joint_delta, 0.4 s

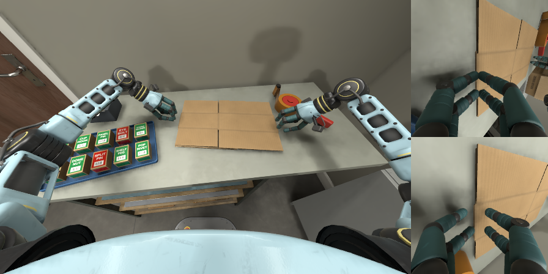R joints 37 63 -30 89 -83 83 105, 505 -323 41, 14 51 -85, 0 86 52, 29, tips 19 -28 131, 19 17 131, -19 17 131, -19 -17 131. L joints 64 41 -61 71 -73 78 -71, 557 145 42, -4 -67 -74, -4 -74 67, 0, tips 19 5 131, 19 -8 130, -19 -7 130, -19 6 130. Torso joints 660. Base. Head 0 55. Camera 126 -1 489, 57 0 -82, 0 -100 0

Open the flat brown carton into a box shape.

R596383475250532602388494t500500499i500493500m500492500r500508500 L486485494482493484484500t500498499i500503498m500503499r500497499 B500500500
